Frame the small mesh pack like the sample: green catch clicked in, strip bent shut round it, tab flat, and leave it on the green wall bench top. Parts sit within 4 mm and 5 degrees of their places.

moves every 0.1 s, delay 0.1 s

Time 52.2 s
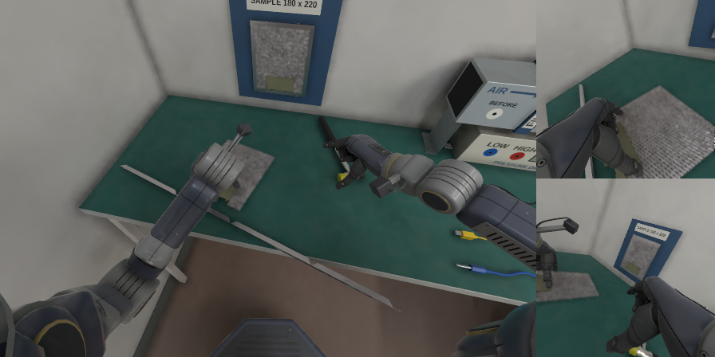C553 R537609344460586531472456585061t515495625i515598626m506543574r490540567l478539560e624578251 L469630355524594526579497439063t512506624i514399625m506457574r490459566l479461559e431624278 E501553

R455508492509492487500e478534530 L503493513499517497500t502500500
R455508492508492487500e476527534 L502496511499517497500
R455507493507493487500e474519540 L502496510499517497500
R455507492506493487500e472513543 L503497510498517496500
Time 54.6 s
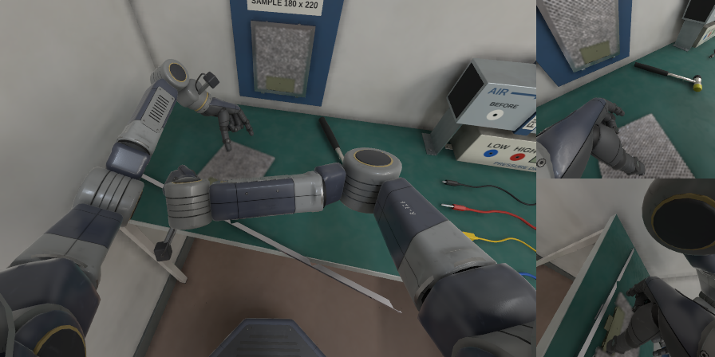C553 R457625332525587543413500549060t515495624i515596627m506543574r490540567l478539560e544583313 L480622381535582455444480420062t515506624i515400625m506457574r490459566l479461559e429591310 E501553

L501499498
hold
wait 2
L502499499
R502500500 L503499498
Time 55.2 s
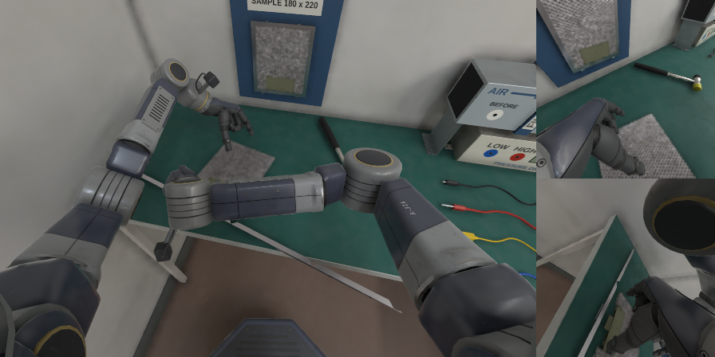C553 R457625332524587543413500549060t515495624i515596627m506543574r490540567l478539560e544583313 L480622381535582455444480420062t515506624i515400625m506457574r490459566l479461559e429591310 E501553

hold
hold
hold
R501510496500499500500 L503508498
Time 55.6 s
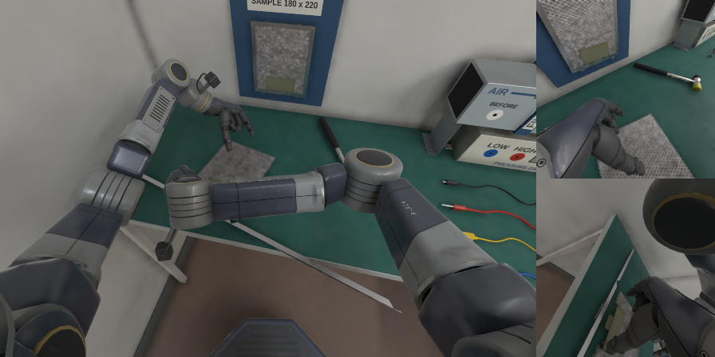C553 R457625333525587543413500549060t515495624i515596627m506543574r490540567l478539560e544583313 L481622380535582455444480420062t515506624i515400625m506457574r490459566l479461559e429591309 E501553

R502520495 L506517496
R502522495500499500500 L507521496
R502519496e502507498 L505519497500500500500
R501517496 L503516497
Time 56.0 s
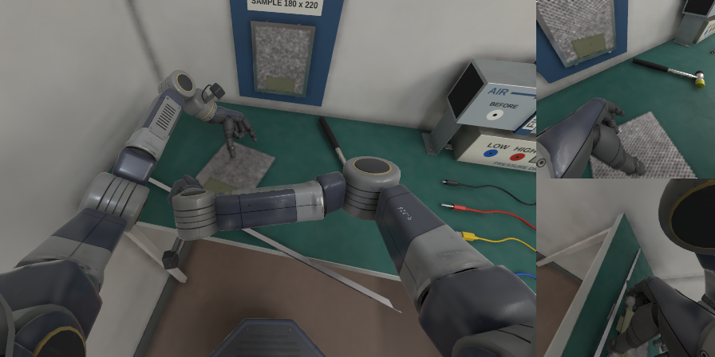C553 R457634331524587544412500548060t515495624i515596627m506543574r490540567l478539560e545587311 L483630379535582455444480420062t515506624i515400625m506457574r490459566l479461559e431595308 E501553

R501514496 L501513497
R502511497t501502501i501505499 L498507493
Rt504508502i503499501m501500499r500500498l500500499 L495502489e491507493
R502509499t505514503i503492502m501500497r500500497l501500497 L493500487500501500500e488507492
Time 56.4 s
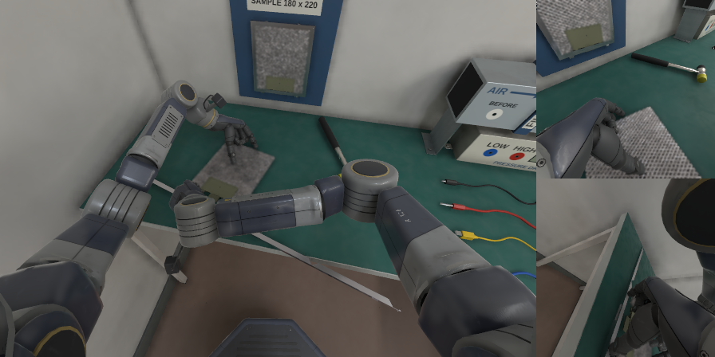C553 R457635331524586545412499548061t510494624i512597626m506543574r490540566l478539560e545588312 L482634377535582455444480420063t515506624i515400625m506457574r490459566l479461559e429598306 E501553

Rt505517502i503488502r500500497 L492500485
Rm500500497r500500497l501501497 L492500484499501500500
Rm500500497r500500497 L492499485499502500500
Rt507509502m500500497r500500497l500500498 L494500488
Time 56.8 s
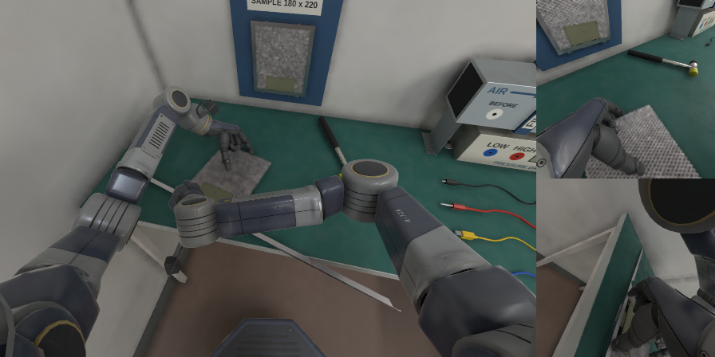C553 R457635331523586545412499548054t507501625i511596626m507543570r490540562l479540556e545588311 L478634371534582454442479421063t515506624i515400625m506457574r490459566l479461559e425602302 E501553

Rt508505502i504493502m500500497r500500497l500500498 L496500491i499501500
Rt508502501i504496501m500500497l500500498 L498500495500500500500
Rt508500501i504498501m500500497r500501498l500501498 L500499498
Rm500501498 Li500503501
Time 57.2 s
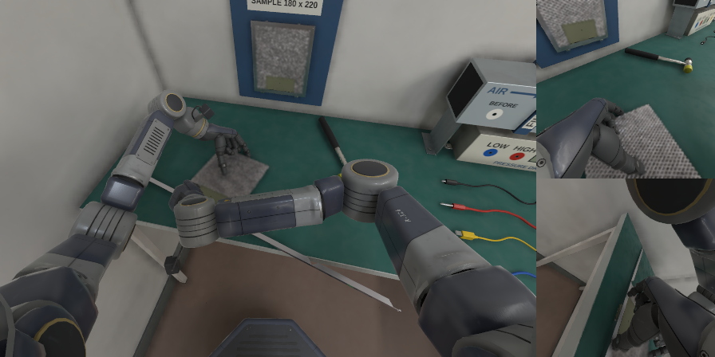C553 R457635331523586545412499548054t507501625i511596626m507543566r490540559l479540553e545588311 L477633368534582454442480421063t515506624i515398625m506457574r490459566l479461559e423604300 E501553

Rt508499501i504499501m500501500r499502499
Rt508498500i504500501m500500501r499501501l500500501 Li500504501
Rt508500500i504498501m500500502 L501497501
Rt508504501i504494502m499500500r500501500 L500493502i500505501
Rt508507502i504491502m500501498r500501498l500501499 L492488498501498501500
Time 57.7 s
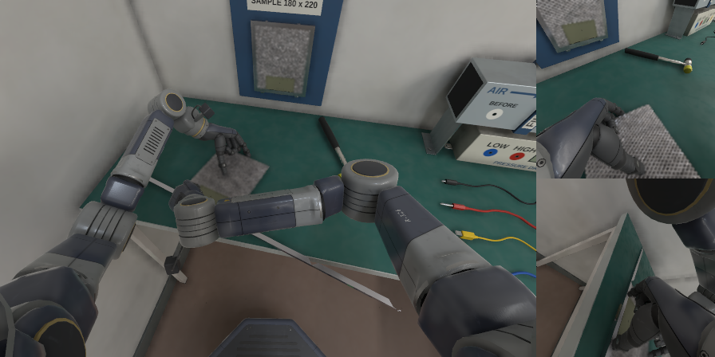C553 R457635331523586545412499548055t507501625i511596626m507544567r490542559l478541554e545588312 L477633369533582454442479421062t515506625i515401626m506457574r490459566l479461559e423603300 E501553

Rt508504502i504494502l500501498 L482483491503496502500i500499500
Rt508506502i504493502m500500498r500500498 L472484485506495504500
Rt508509501i504489502 L466487482510494505500
Rt508510501m500500499 L465492481512493505500
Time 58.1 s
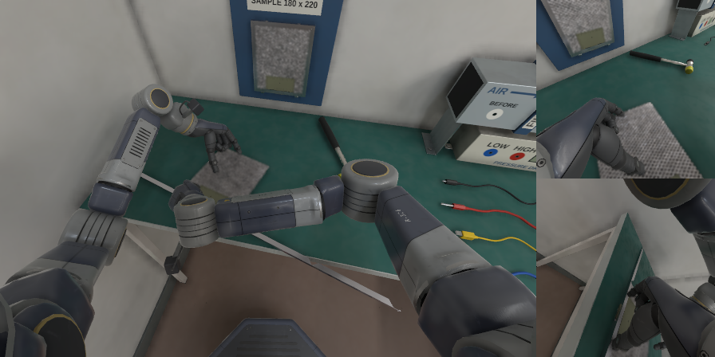C553 R457635331524586545412499548054t507501625i511596626m506545564r490542557l478542552e545588311 L468626364532587462448483416062t515506624i515401626m506457574r490459566l479461559e416608292 E501553

Ri504489502r500501499l500500499 L466496481513493505500
Rt508509502m500501499 L467498481513493505500e491519463
Rt508505502i504493502 L466499481512493506500e495517463
Rt508502501i504496501 L464500480510492506500e499515466
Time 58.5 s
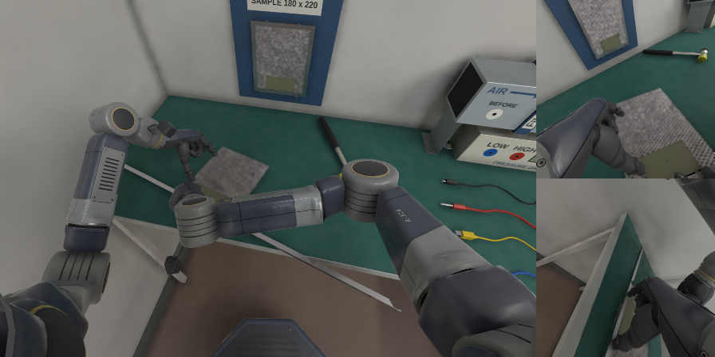C553 R457635331523586545412499548054t507501625i511596626m506545563r490543556l478542551e545588312 L452625357529595485459498409062t515506624i515401626m506457574r490459566l479461559e412617275 E501553

Rt508501501i504498501m500499501l501500501 L463501480507492506500
Rt508505501i504493501r500499501 L460502480504492507500
Rt508504501i504494502l501500500 L458503479501492508500
Rt508502501i504496501 L457504478499491508500
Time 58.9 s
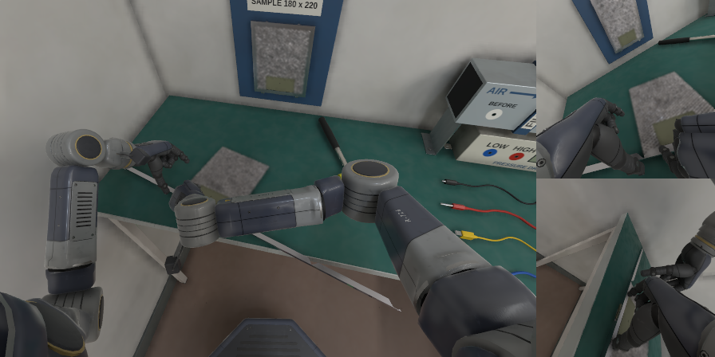C553 R457635331523586545412499548054t507501625i511596626m506544564r490543557l478542552e545588312 L434626349520598498471504404062t515506624i515401626m506457574r490459566l479461559e414622262 E501553

Rt508500501i504498501 L457505479498491507500
Rt508501501i504497501m500500501r500500501l500499501 L464509482498493506500
Rt508507502i504493502 L472513486499495505500
Rt508510502i504490502r500501500 L480515490500497503500
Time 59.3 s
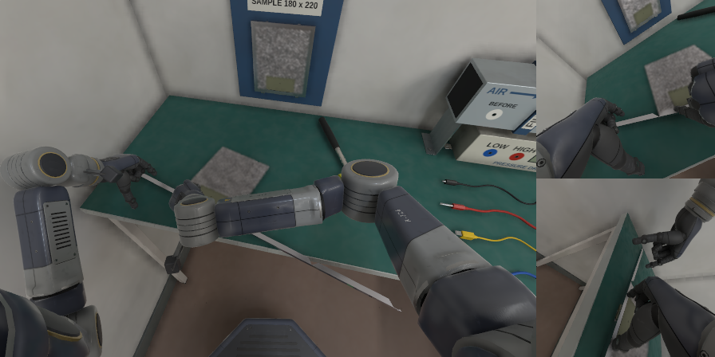C553 R457635331523586545412499548054t507500625i512594626m506544564r490542558l478541552e545588312 L416629340511599498483500402062t515506624i515401626m506457574r490459566l479461559e416625255 E501553

Rm500500499r500501499l500501499 L487515493
L494510497500499501500
Rr500500499
hold
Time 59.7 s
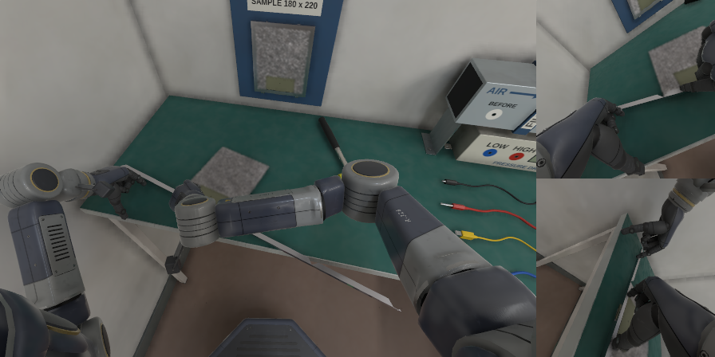C553 R457635331523586545412499548053t507501625i511595626m506544564r490543557l478542551e545588312 L411635338509600498485500401062t515506624i515401626m506457574r490459566l479461559e418626253 E501553

L501499500
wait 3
L500500501
hold
hold
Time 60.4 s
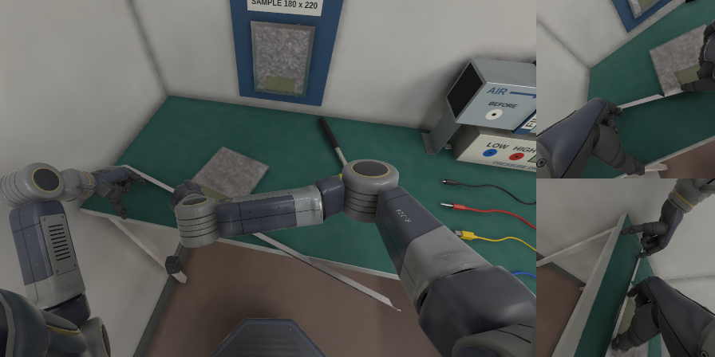C553 R457635331523586545412499548053t507501625i511595626m506544564r490543556l478542551e545588312 L411635338509600498485500401062t515506624i515401626m506457574r490459566l479461559e418626253 E501553

hold
L505502506500501500500
L509505515500502499500
L513504527500504497500e486491515
L518501537499506493500i501496499e479486524
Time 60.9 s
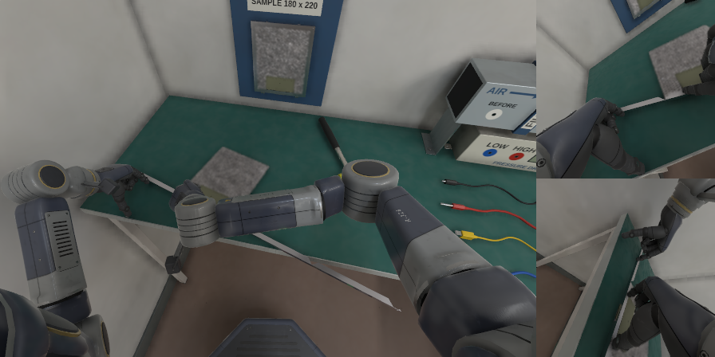C553 R457635331523586545412499548053t507501625i511595626m506544564r490543556l478542551e545588312 L412636341509600498484500401060t515506624i514405626m506457574r490459566l479461559e417626255 E501553

L523501542498508490500i501492498
L527501541497510488500i501490498
L530501536496512487500i501491498
L533500530496512486500i501493498
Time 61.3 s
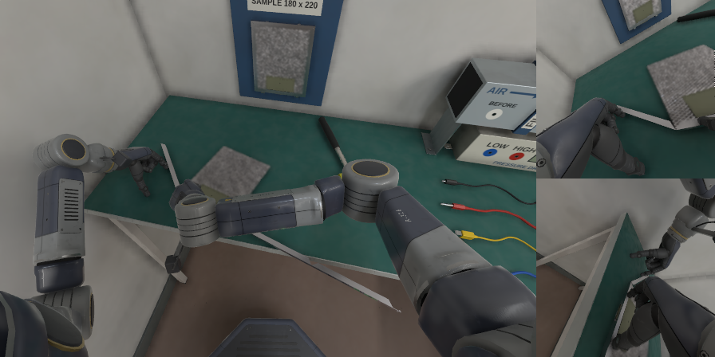C553 R457635331523586545412499548052t508502625i511593627m506544564r490543556l478542551e545588312 L424636360525596491470499405062t515506624i515402626m506457574r490459566l479461559e409616272 E501553

L535500523496511487500
L534501517496510488500
Rt507508501i504492501m500501499 L528501511496508490500i501495498
L522501506497507493500i501495498
